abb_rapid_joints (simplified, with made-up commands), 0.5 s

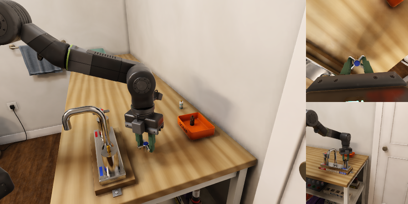R joints 50 54 55 0 71 125, 428 -536 860, 0 0 -100, 9 -100 0, 32. Torso joints 378. Camera 22 -834 1262, 76 49 -44, 52 -85 -5
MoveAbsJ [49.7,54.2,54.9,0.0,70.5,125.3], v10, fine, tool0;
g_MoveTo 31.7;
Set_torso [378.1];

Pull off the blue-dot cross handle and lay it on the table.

MoveAbsJ [49.8,55.8,55.9,0.0,67.9,125.3], v50, fine, tool0;
g_MoveTo 0.3;
